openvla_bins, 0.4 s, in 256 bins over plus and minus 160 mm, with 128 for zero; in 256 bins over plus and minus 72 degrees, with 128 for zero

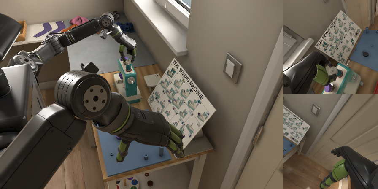R 12 119 510, 1 77 64, 96 -20 22, 96, tips 15 -12 123, 21 106 124, 4 106 125, -13 107 122, -28 104 102. L -68 -179 1241, 1 77 64, -98 -14 17, 14, tips 15 -25 124, 16 -64 126, 7 -45 63, -10 -43 56, -22 -42 50. Base. Camera 930, -1 -77 -64

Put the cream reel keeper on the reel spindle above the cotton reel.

128 128 128 128 128 128 255 128 128 128 128 128 128 128 128 128 128 128 128 128 128 128 127 131 130 128 128 128 0 128 128 128 128 128 128 128 128 128 128 128 128 128 128 128 128 128 128
